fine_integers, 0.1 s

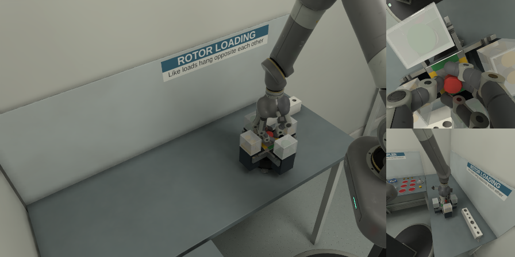R 344 -336 136, 0 0 -100, 98 21 0, 26, tips 0 -22 174, 30 -2 173, 0 28 178, -30 -7 173. Base. Camera 412 621 980, 17 -74 -65, -98 -17 -6
34360,-33645,13587,-19756,-24395,-38,2649,0,-2216,17429,3034,-212,17332,0,2763,17830,-3034,-694,17315,0,0,0

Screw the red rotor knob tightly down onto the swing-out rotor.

34441,-33591,13632,-24996,-19008,-56,1186,0,-579,16720,3034,-241,17329,0,872,17330,-3034,-720,17313,5,0,1
